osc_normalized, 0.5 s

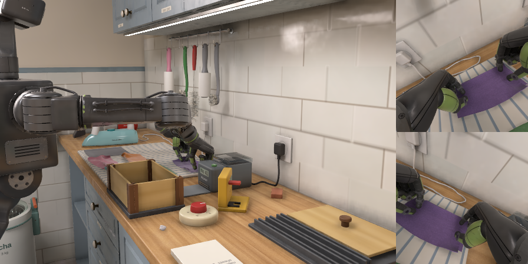R 643 -117 30, 7 26 -96, 96 -27 0, 8, tips 15 30 124, 15 63 125, 7 43 73, -10 41 65, -22 39 59. L 672 11 30, -8 -25 -96, -96 28 0, 0, tips 15 -39 123, 16 -58 124, 6 -44 72, -10 -40 64, -21 -39 57. Base. Camera -303 -1184 406, 65 74 -17, 75 -66 -1

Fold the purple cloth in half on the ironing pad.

[0.000, 0.000, 0.000, 0.000, 0.000, 0.000, 1.00, 0.015, 0.127, -0.033, 0.024, -0.120, -0.034, 0.001, 0.004, -0.028, 0.000, 0.003, -0.029, 0.006, 0.006, -0.022, 0.000, 0.000, 0.000, 0.000, 0.000, 0.000, 0.83, -0.006, 0.059, 0.013, -0.004, -0.036, 0.013, 0.000, 0.000, 0.017, 0.000, 0.000, 0.017, 0.000, 0.000, 0.020, 0.000, 0.000, 0.000]
